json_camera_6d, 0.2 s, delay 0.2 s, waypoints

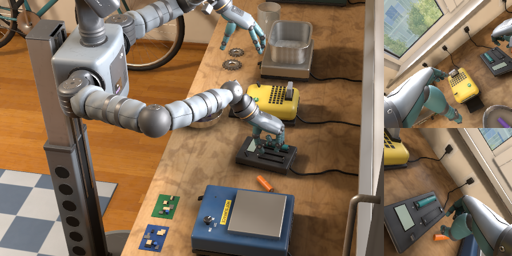R 220 60 1819, 7 87 48, 100 -8 2, 14, tips 15 26 124, 15 67 125, 6 43 74, -10 40 66, -22 39 59. L 153 -246 1970, 4 80 60, -97 -10 21, 96, tips 15 12 123, 21 -106 124, 4 -106 125, -13 -107 122, -28 -104 102. Camera 2102, -5 -80 -60
{"right": {"position": [0.220, 0.060, 1.819], "rotation": [-0.057, -0.479, 0.876, 0.996, -0.085, 0.018], "gripper": 0.014, "thumb": [0.015, 0.026, 0.124], "index": [0.015, 0.067, 0.125], "middle": [0.006, 0.043, 0.074], "ring": [-0.010, 0.040, 0.066], "little": [-0.022, 0.039, 0.059]}, "left": {"position": [0.153, -0.246, 1.970], "rotation": [-0.226, 0.594, -0.772, -0.973, -0.102, 0.206], "gripper": 0.096, "thumb": [0.015, 0.012, 0.123], "index": [0.021, -0.106, 0.124], "middle": [0.004, -0.106, 0.125], "ring": [-0.013, -0.107, 0.122], "little": [-0.028, -0.104, 0.102]}}

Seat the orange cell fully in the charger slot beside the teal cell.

{"right": {"position": [0.208, 0.087, 1.803], "rotation": [-0.266, -0.387, 0.883, 0.957, -0.214, 0.195], "gripper": 0.016, "thumb": [0.015, 0.025, 0.124], "index": [0.015, 0.068, 0.125], "middle": [0.006, 0.043, 0.075], "ring": [-0.010, 0.040, 0.066], "little": [-0.021, 0.038, 0.060]}, "left": {"position": [0.152, -0.246, 1.971], "rotation": [-0.225, 0.595, -0.771, -0.973, -0.101, 0.206], "gripper": 0.096, "thumb": [0.015, 0.012, 0.123], "index": [0.021, -0.106, 0.124], "middle": [0.004, -0.106, 0.125], "ring": [-0.013, -0.107, 0.122], "little": [-0.028, -0.104, 0.102]}}
